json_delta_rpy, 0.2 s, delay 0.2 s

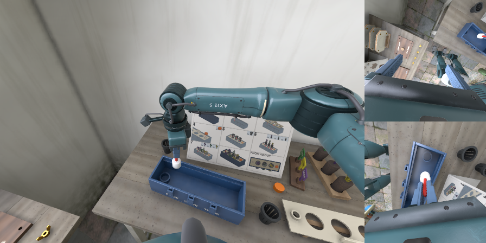R 432 46 195, -1 0 -100, 97 23 -1, 9. L 305 425 485, 0 0 -100, 0 -100 0, 110. Base. Head 4 38. Camera 116 5 578, 79 5 -62, 6 -100 0

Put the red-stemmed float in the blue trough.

{"right": {"position": {"x": 0.9, "y": 12.0, "z": -9.5}, "grip": 0.06}}
